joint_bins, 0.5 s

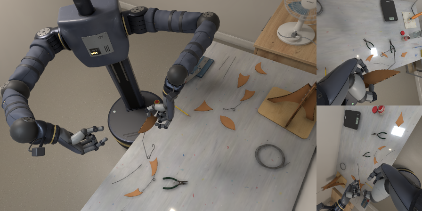R joints 95 17 -71 53 -64 82 -84, 637 23 1196, -32 92 -23, 42 -8 -90, 17, tips 15 24 125, 15 70 125, 6 43 74, -10 40 66, -22 39 59. L joints 100 61 -95 102 106 -60 107, 555 184 1076, -1 -89 -46, -50 -40 77, 24, tips 17 -20 107, 17 -73 108, 6 -45 64, -10 -43 56, -22 -42 51. Torso joints 698. Camera 980 249 1820, -55 -3 -84, 17 98 -14

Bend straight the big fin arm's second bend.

108 118 139 101 145 113 136 46 128 128 128 128 128 128 128 128 128 128 128 128 128 128 128 126 128 141 146 153 159 186 23 128 128 128 128 128 128 128 128 128 128 128 128 128 128 128 131
